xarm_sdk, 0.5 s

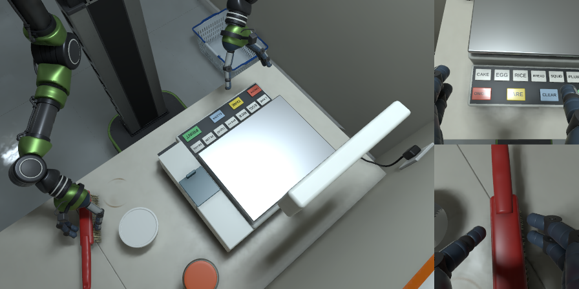R 475 -443 58, 53 -27 -81, -45 -89 0, 49, tips 0 -34 145, 12 32 147, -12 32 147. L 423 201 209, 61 -3 -79, -6 -100 0, 126, tips 0 75 145, 12 -74 146, -12 -73 147. Camera 793 -245 984, -29 27 -92, 62 78 3
right.set_servo_cartesian([475.2, -442.7, 58.3, -180.0, -36.1, -26.8])
right.set_gripper_position(327)
right.move_thumb(0.0, -33.5, 145.4)
right.move_index(11.5, 32.1, 146.7)
right.move_middle(-11.5, 32.0, 146.6)
left.set_servo_cartesian([423.2, 201.1, 208.8, -179.8, -37.8, -3.4])
left.set_gripper_position(850)
left.move_thumb(0.0, 75.1, 145.5)
left.move_index(11.5, -73.9, 146.4)
left.move_middle(-11.5, -73.4, 146.7)

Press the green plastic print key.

right.set_servo_cartesian([473.0, -441.0, 71.6, -180.0, -36.0, -26.8])
right.set_gripper_position(388)
right.move_thumb(0.0, -39.2, 145.4)
right.move_index(11.5, 37.9, 146.6)
right.move_middle(-11.5, 37.8, 146.6)
left.set_servo_cartesian([423.3, 200.9, 208.8, -179.9, -37.8, -3.4])
left.move_thumb(0.0, 75.3, 145.4)
left.move_index(11.5, -73.8, 146.5)
left.move_middle(-11.5, -73.8, 146.5)
